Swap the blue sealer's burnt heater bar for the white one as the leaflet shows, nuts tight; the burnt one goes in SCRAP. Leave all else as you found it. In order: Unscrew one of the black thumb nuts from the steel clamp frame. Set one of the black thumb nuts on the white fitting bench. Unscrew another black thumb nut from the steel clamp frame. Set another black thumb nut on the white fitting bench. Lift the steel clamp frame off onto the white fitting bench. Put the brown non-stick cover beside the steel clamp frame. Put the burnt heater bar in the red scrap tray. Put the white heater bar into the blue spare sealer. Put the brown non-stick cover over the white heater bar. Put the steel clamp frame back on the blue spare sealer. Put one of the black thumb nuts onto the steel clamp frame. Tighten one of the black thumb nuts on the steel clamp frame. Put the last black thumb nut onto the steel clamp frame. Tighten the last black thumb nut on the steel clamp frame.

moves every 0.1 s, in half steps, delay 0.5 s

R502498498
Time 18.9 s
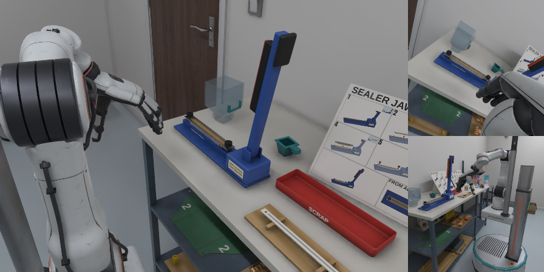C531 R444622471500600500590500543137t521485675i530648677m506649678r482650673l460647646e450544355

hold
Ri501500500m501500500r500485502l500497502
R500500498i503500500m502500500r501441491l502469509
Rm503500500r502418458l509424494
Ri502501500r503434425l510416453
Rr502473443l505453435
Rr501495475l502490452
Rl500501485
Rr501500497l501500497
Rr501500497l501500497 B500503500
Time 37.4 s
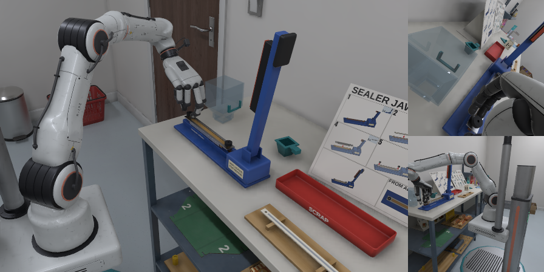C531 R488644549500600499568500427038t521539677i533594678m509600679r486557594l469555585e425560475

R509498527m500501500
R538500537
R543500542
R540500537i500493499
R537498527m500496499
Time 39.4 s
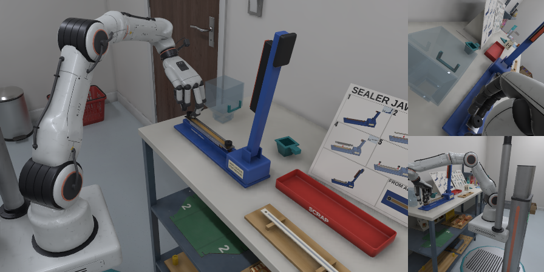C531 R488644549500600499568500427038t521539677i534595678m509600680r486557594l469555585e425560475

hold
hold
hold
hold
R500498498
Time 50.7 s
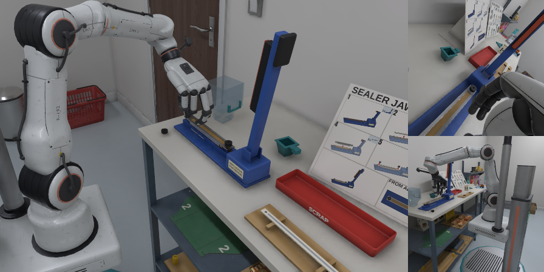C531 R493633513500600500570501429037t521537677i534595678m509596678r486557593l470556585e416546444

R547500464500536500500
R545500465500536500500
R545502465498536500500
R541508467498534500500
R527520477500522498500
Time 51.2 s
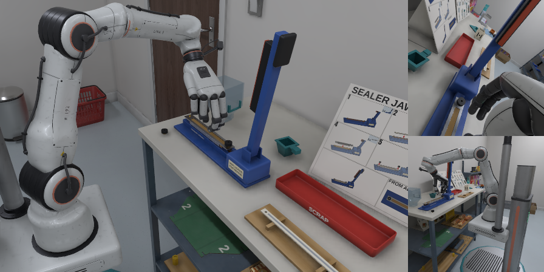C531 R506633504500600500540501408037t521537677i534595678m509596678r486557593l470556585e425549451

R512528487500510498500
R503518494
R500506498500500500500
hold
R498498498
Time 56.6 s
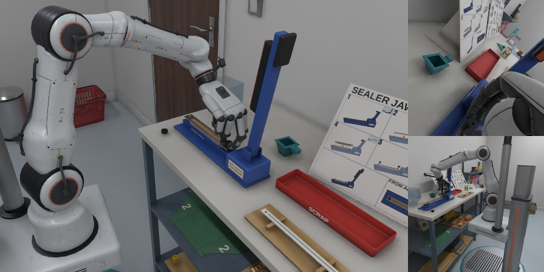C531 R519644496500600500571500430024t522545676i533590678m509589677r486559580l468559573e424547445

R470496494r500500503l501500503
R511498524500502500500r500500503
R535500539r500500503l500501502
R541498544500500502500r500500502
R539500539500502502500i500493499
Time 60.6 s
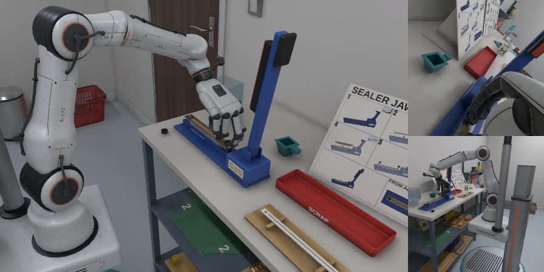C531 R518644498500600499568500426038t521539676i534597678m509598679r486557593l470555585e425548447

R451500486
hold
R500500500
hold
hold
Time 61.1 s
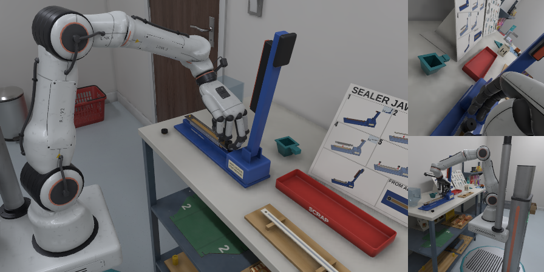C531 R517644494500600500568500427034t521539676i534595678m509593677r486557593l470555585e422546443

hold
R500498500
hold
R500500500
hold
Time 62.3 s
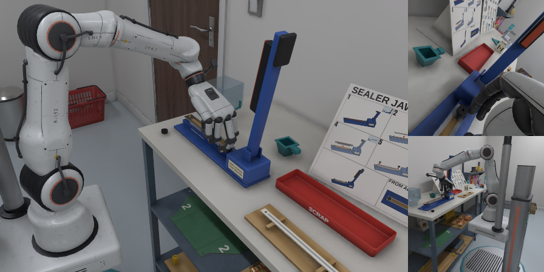C531 R511644492500600500568500427035t521539676i534595678m509595677r486557593l470555585e419545440

R535498527
R510500483i500500501m500493498
R479498441i500501500
R447496441m500499500
R432498467m500501501
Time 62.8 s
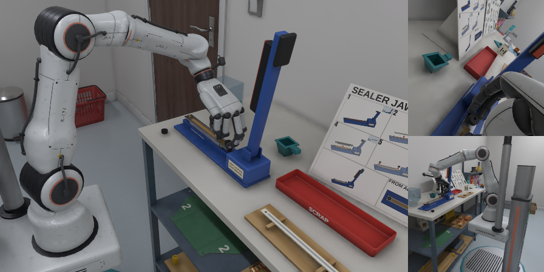C531 R518644499500600499568500426038t521539676i534596678m508600679r486557593l470555585e426548448

R464500499
R509498525
R535500539
R541500544
R539500539i499493499
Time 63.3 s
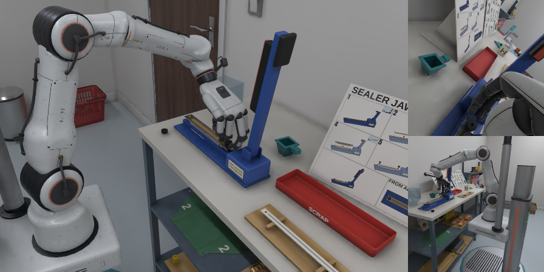C531 R517644494500600500568500427034t521539676i534594678m509594677r486557593l470555585e423547444

R537498529m501495499
R512500485i500499500m500493498
R481500441i500501500
R447496441m500500499
R432496467m500501500
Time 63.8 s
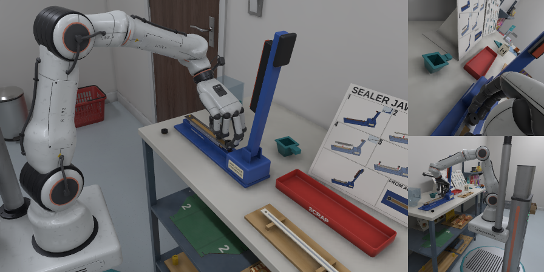C531 R518644499500600499568500426038t521539676i534596678m508599679r486557593l470555585e425548447

R464500501
R509500525
R535500539
R543500544
R539500539i500493499
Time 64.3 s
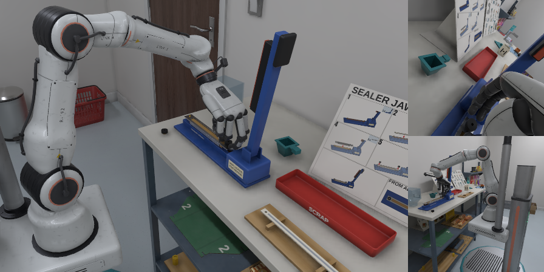C531 R517644494500600500568500427034t521539676i533594678m509593677r486557593l470555585e423546444

R537500529
R512500485i500499500m501493498
R483498443i500501500
R449496443m500499500
R433498469m500501500
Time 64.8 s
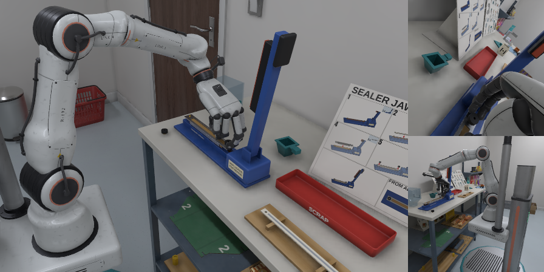C531 R518644498500600499568500426038t521539676i534596678m508599679r486557593l470555585e425548447

R464500501
R507498525
R535500539
R543500544
R541500540i500493499
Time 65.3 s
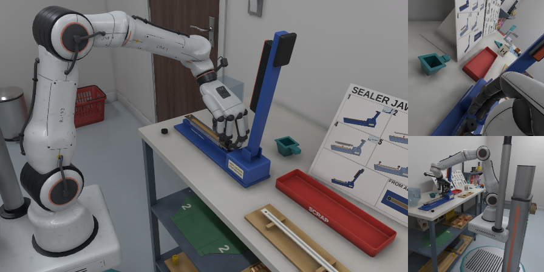C531 R517644494500600500568500427034t521539676i534594678m509593677r486557593l470556585e423546444

R537498529
R512500487i500499500m500493499
R481500443i500501500
R447496443m499500500
R434496467
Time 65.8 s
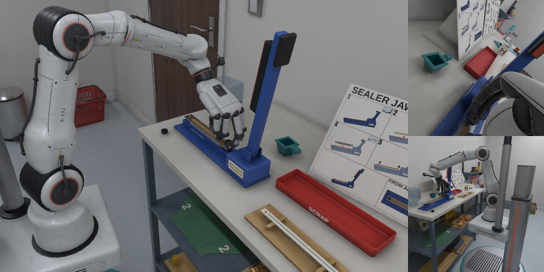C531 R518644498500600499568500426038t521539676i534596678m509599678r486557593l470556585e425548447

R466500502
R511500528
R535500539
R541500544500498502500
R541500540i500493499
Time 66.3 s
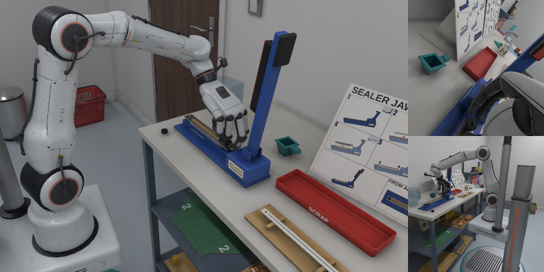C531 R517644494500600500568500427034t521539676i534594678m509593677r486557593l470556585e422546443

R538500531
R512500487i500499500m501493498
R487498444i500501500
R484496452m500499500
R494498481m500501500
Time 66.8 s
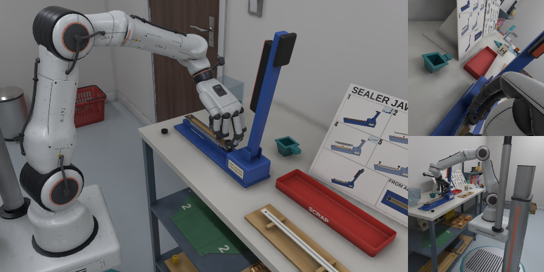C531 R518644498500600499568500427038t521539676i534597678m508598678r486557593l470556585e425548447

Rm500503501
hold
R494500497m500504502
R465502489m500505502
R440502484m500505502
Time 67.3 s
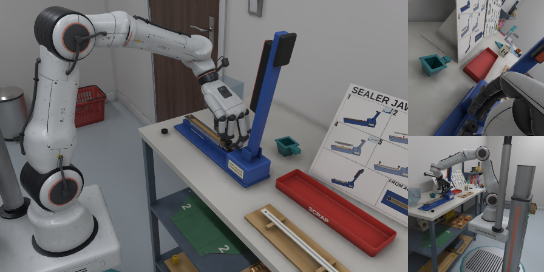C531 R520644495500600500569500427034t521539676i534594678m509592677r486557593l470556585e424547445

R466500502
R509498525m500499500
R535500539i500499500
R541500542m500498499
R540500537i500493499
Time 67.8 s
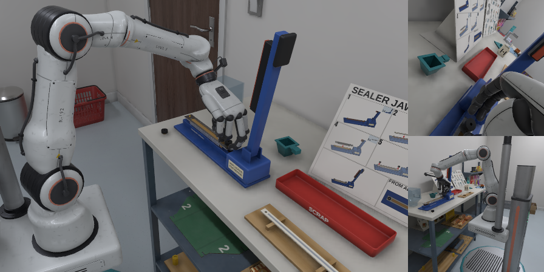C531 R517644494500600500569500427035t521539676i534595678m509594678r486557593l470556585e423546444

R537498529m501495499
R512498485i500499500m500493498
R483498443i500501500
R449496443m499500500
R432498467m500501500
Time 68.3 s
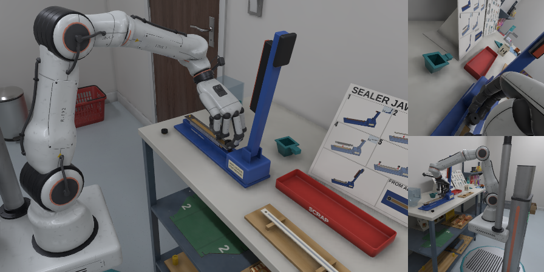C531 R518644499500600499568500427038t521539676i534596678m508599679r486557593l470556585e425548447

R466500500
R509498525
R535498539
R543500544
R541500540i499493499
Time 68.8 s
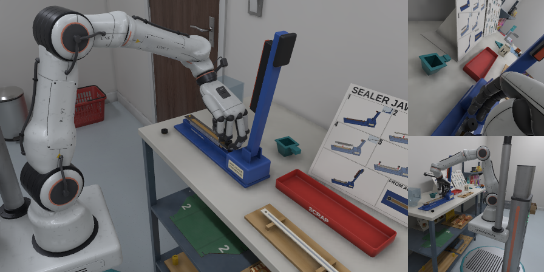C531 R517644494500600500569500427034t521539676i534594678m509593677r486557593l470556585e423546444

R536498531
R512498487i500499500m500493499
R483498443i500501500
R449496441m500499500
R434498467m500501500
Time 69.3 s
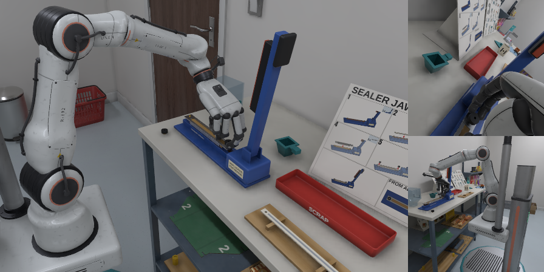C531 R518644498500600499568500427038t521539676i534596678m508599678r486557593l470556585e425548447

R466500502
R509500525
R535500539
R543500544i501495499
R541500540i500493499
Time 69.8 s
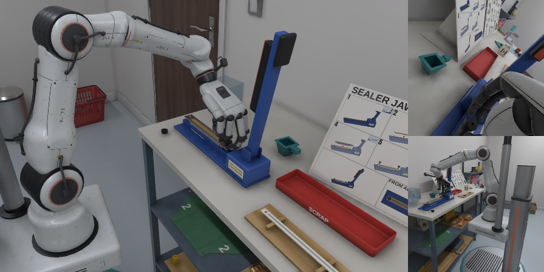C531 R517644494500600500569500427034t521539676i533594678m509593678r486557593l470556585e423546443

R536498531i500497500
R505500491i500500501m500494498
R480498453i500501500
R477496457m500499500
hold
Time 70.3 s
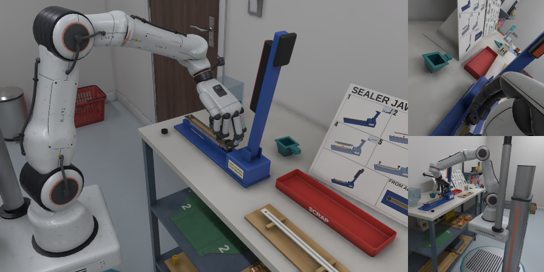C531 R518644498500600499568500427038t521539676i534596678m508599679r486557593l470556585e425548447

hold
Rm500501500
Rt500502500i500498500m500497500
R500500498t500507500i500492500m500492500
Rt500511500i500489500m500489500
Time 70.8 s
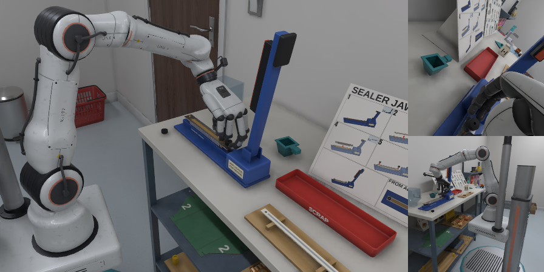C531 R519644496500600500569500427035t521539676i534594678m509594677r486557593l470556585e424547445

R500500498t500504499i500498499m500499499
R500500498500498500500t501507498i499498499m500497498r500501496l501501497
R498500498500482500500t501511496i499497498m500495497r500500496l501501496
R498498498500464500500t501505499i500498500m500497499r500500496
R499496496500446500500r500500496l501501496
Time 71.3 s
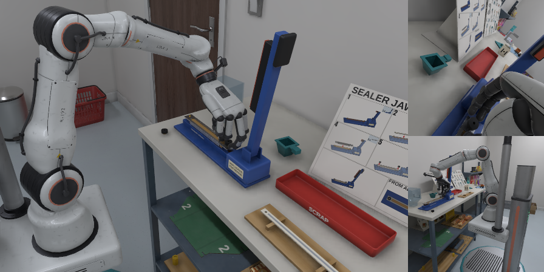C531 R519644496500600500569500427029t521541676i534591678m509591678r486557593l470556585e425547445

R499496496502434498500t499505499i500498499m500497499r500500496
R499498496502428498500t498508498i499497499m500497499r500501496l500501497
R499498496500430498500t498509497i499496499m500496499r500501496l500500497
R499496496502440498500t497511497i499495499r500501496l500501497
R501496496502454498500t495512496m500496498r500501496l500501497
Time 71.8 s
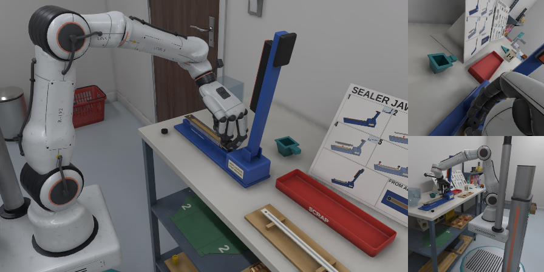C531 R519645496500600499578500437017t522548675i533586677m509587677r486557589l470556581e422546443

R501496496502474498500i499494498l500501497
R501494496t493513496i499493498m500495498r499502498l500501498
R500492498m500495499
R500490498
hold
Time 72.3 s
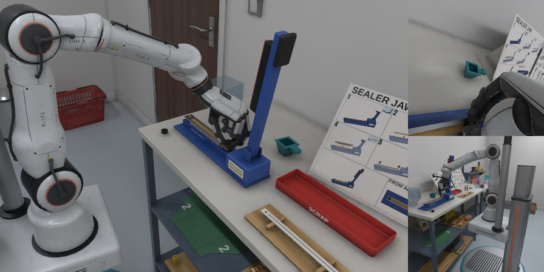C531 R519645495500600499600500495016t526549675i533586677m509585677r486558583l470558575e411544431

R500492498500500500500
Rt499507498i500496499m500495498r500501499
R500500500
R498496500
R494480497t501507498i499497499
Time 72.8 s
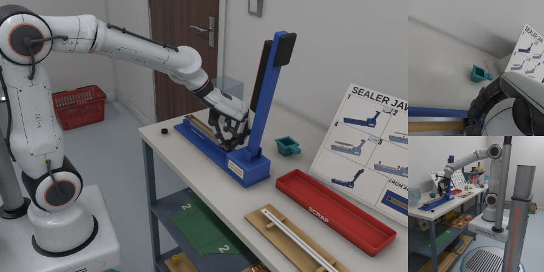C531 R519644495500600500600500506015t523549675i533586677m509585677r486560580l469559572e409544429

R485466492
R456472480
R425490468
R410512462
R416530463t501509497i499495498
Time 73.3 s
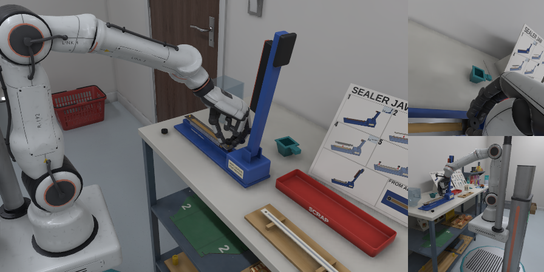C531 R519643495500600500600500506016t519549675i534585677m509587678r486561579l469560572e409544429

R441556474t501511497m500493497
R468570486t501513497i499494498
R487564494t501510498i499495499m500494498
R496544498t501508498i499496499m500495498
R500530498t501510497m500494498
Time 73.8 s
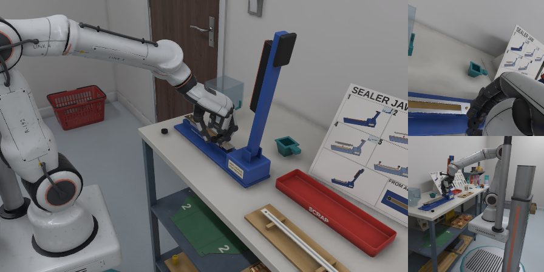C531 R505639489501600500600499506016t520549675i534585677m509587678r486561579l469560572e396545418

R500526498t501509498m500495498
R500520498t501508498
R500514498
hold
Rt501510497
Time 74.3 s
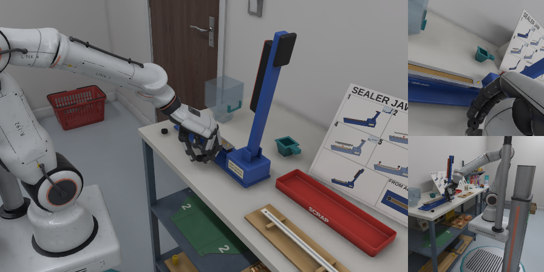C531 R496654486500600500600500506016t520549676i534585677m509586678r486561579l469560572e394545416

Rt502511496i499494498m500494497
Rt502513496m500493497
Rt501510497i499495498m500495498
Rt500503500i499499500m500498500
Rt500499500i500501500m500501500
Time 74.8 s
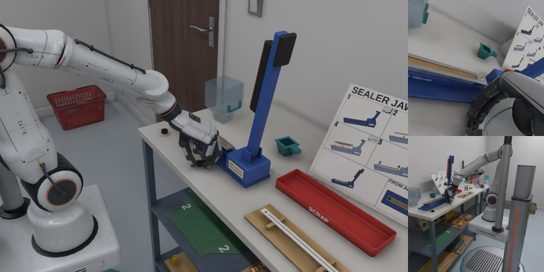C531 R496658486500600500600500506016t520549676i534585677m509586678r486561579l469560572e396545417

Rt500499500i500501500m500502500
Rt500498500i500502500m500502500
Rt500497500i500502500m500502500
Rt500493501i500506500m500506500r500499502l500499502
Rt501485501i500514500m500513500r500496504
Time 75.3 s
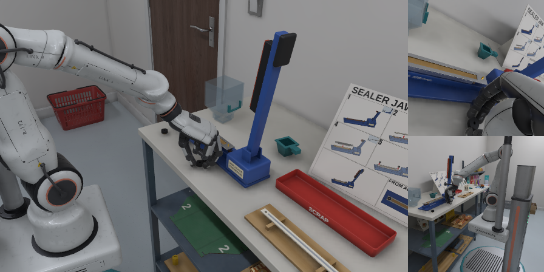C531 R496658486500600500600500506016t520548676i534585677m509586678r486561579l469560572e396545417

Rt501482501i500515500m500513500r500498508l501497507
Rt501483501i500507500m500506500r500499506l501499504
R498502498t501487501i500499500m500499500r500500504l501498507
R498486498t500497501i500502501m499500500r500499507l501499506
R498466498t500511499i500499500m500497499r500500504l501499503
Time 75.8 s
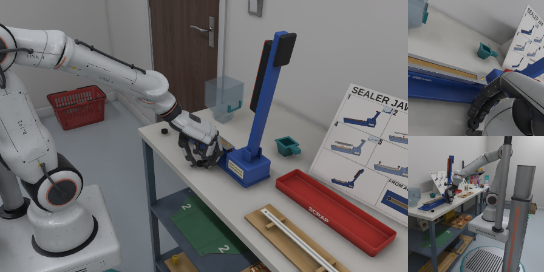C531 R496658486500600500600500506022t520547675i534589677m509590678r486560580l469559573e396545418

R500438500t501521497i499496499m500495498r500501498l501501497
R499422504500498500500t501520496i499493499m500493498r500500496
R504414517500492500500t499495501i500502500m500502501r500500503l500499503
R508418533500484500500t499486503i501502501m500504502r500500503l500498504
R511440554500476500500t499487503r500500503l500500503
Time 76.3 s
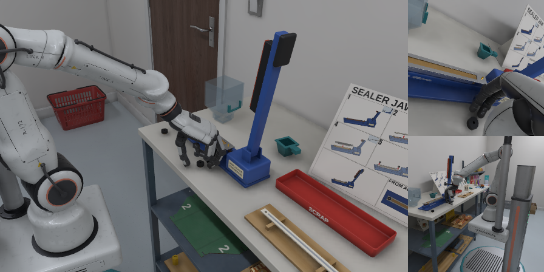C531 R496657485500600500600500506052t522528676i534601678m509601678r486557590l470556582e395545417

R513470568500470498500r500500502
R515488574500466498500
R517496575502466498500
R517500573504468499500
R515504572504468497500
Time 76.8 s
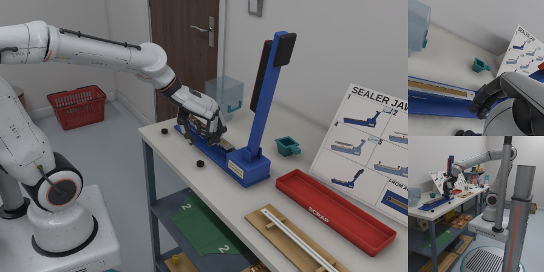C531 R497637489501600500599499512040t521538676i533599677m509599677r486557592l470555584e391546412

R512520562504472497500
R508536545504480499500
R505540525504488499500
R501534506
R498520498
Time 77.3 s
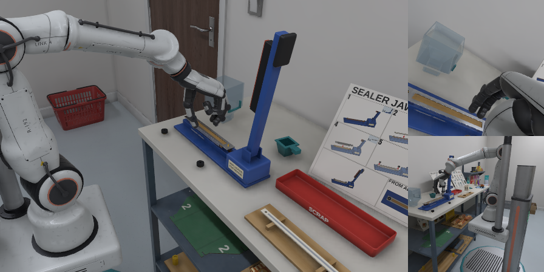C531 R501633509502600500591498541045t521533677i534599678m509600678r486557594l470556584e400544420

R498506498
hold
hold
R500514500
R500526500
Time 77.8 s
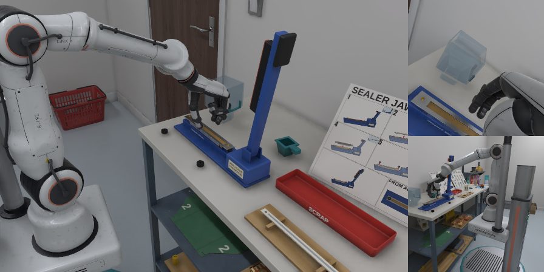C531 R503641520504600501583496555045t521533677i534599678m509600678r486557594l470556584e407544427

R500530500
R500522498
R498514498
hold
hold
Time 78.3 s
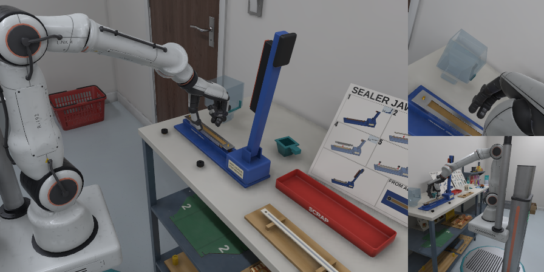C531 R503643520504600502584495555045t521533677i534599678m509600678r486557594l470556584e407544428

R500498498
Rt500504500i500498500m500497500
Rt500510500i500492500m500492500
Rt500508500m500492500
Rt501506498i499498499m500498499r500500499
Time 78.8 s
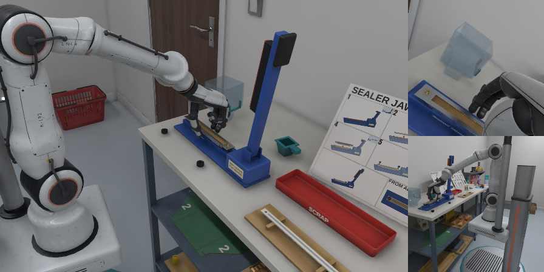C531 R503649520504600502584496555045t521533677i534599678m509600678r486557594l470556584e409544429

Rt501511497i499497499m500497498r500500496l501500497
Rt502518495i499493498m500494497
Rt501518495m500493497r500500496l501501496
Rt501518495i499492498m499492498r500500496l501501496
Rr500500496
R502494500r499501496l500501497
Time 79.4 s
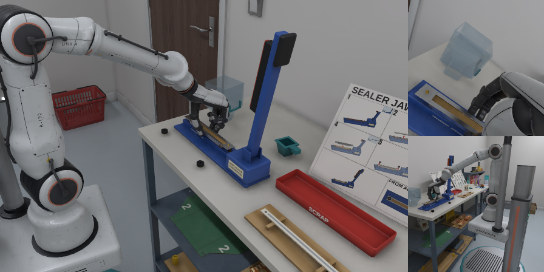C531 R503649520504600502584496555030t521541676i533593677m509593677r486557593l470556584e409544429

R502490498r499501496l500501497
R500484498r500501496l500501497
R500482498r500501496l500501497
R500488500
Rm500493497r499502498l500501498
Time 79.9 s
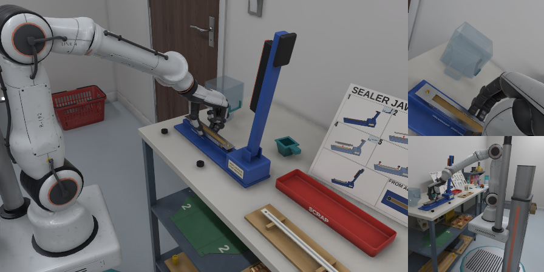C531 R503649520504600502584496555027t521543676i533591677m508591677r486557586l470557578e409544429

hold
hold
R498476498r500502499
R497454496
R479436489
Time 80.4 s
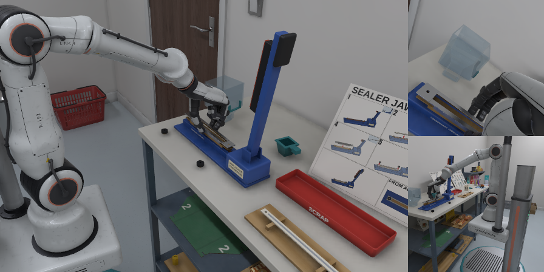C531 R503646520504600502584495555027t521543676i533591677m508591677r486559581l469559573e408544428

R456436482
R429458473498500500500
R414490467496500499500
R417528467
R437554476
R464576485498500502500
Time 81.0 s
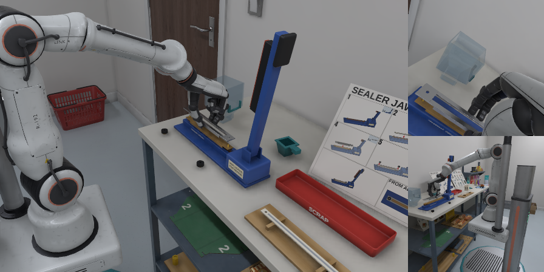C531 R501638519504600503584495555027t521543676i533591677m509592677r486561579l469560572e405544425

R487576494
R496562498
R500540500
R500530498
R500524498
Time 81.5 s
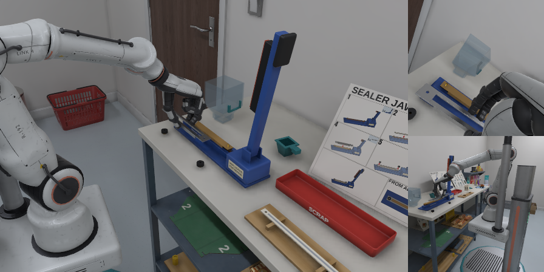C531 R482639512506600501584495555027t521543676i533591677m509592677r486561579l469560572e393546410

R498518498
R500512500
hold
hold
hold
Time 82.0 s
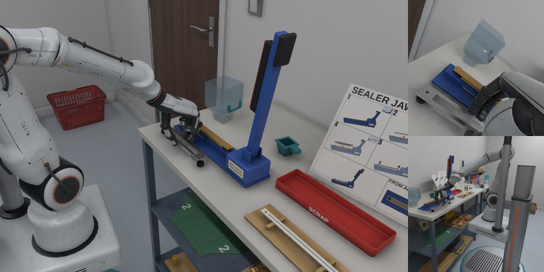C531 R480654511505600501584496555027t521543676i533591677m509592677r486561579l469560572e397545414

R500498498t500509498i500496499m500496499
Rt499500500i500499500m500499500
Rt500499500i500501500m500501500
Rt500499500i500502500m500502500
Rt500499500i500503500m500502500
